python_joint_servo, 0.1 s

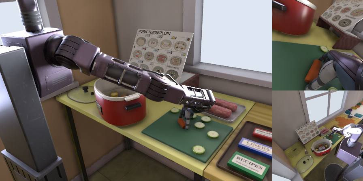R joints 40 55 -53 38 121 -69 -79, 437 -416 25, -21 19 -96, 73 69 -2, 52, tips 12 -5 105, 12 83 106, 5 36 62, -8 34 55, -18 33 50. Torso joints 801. Base. Camera -389 -758 628, 73 54 -43, 56 -82 -8
arm.servo_j([0.692, 0.959, -0.933, 0.657, 2.114, -1.210, -1.374])
arm.gripper.move(0.052)
arm.move_thumb(0.012, -0.005, 0.105)
arm.move_index(0.012, 0.083, 0.106)
arm.move_middle(0.005, 0.036, 0.062)
arm.move_ring(-0.008, 0.034, 0.055)
arm.move_little(-0.018, 0.033, 0.050)
torso.move(0.801)
base.move(0.000, 0.000, 0.000)

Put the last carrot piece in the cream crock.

arm.servo_j([0.695, 0.958, -0.933, 0.652, 2.113, -1.212, -1.376])
arm.gripper.move(0.044)
arm.move_thumb(0.012, 0.001, 0.105)
arm.move_index(0.012, 0.077, 0.106)
arm.move_little(-0.017, 0.033, 0.050)
